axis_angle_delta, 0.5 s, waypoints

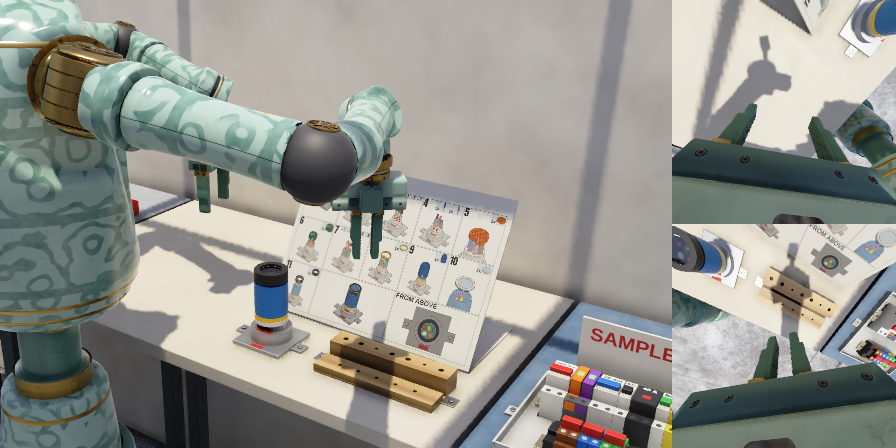R 417 -299 236, 0 0 -100, 90 -43 -1, 17. L 361 133 192, 0 0 -100, -76 -65 0, 73. Base. Camera -263 -1272 748, 50 78 -37, 84 -53 2

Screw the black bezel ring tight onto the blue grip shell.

right position: 0.0 -0.1 0.0
left position: 0.0 0.9 0.0; rotation: 0.42 -0.06 0.91 1.3
base: 0.0 0.0 0.0
